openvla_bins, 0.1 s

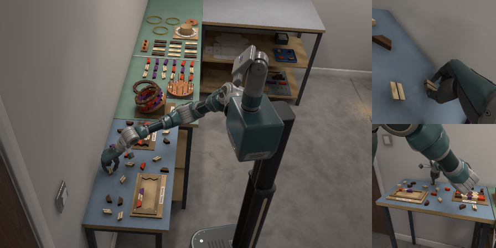R -375 227 1823, -9 74 67, -95 14 -29, 9, tips 15 29 125, 15 63 126, 7 43 74, -10 41 66, -22 39 60. Base. Camera 1433, 5 -74 -67

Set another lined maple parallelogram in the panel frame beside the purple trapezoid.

128 128 128 128 128 128 0 128 129 128 128 128 128 128 128 128 128 128 128 128 128 128 128 128 128
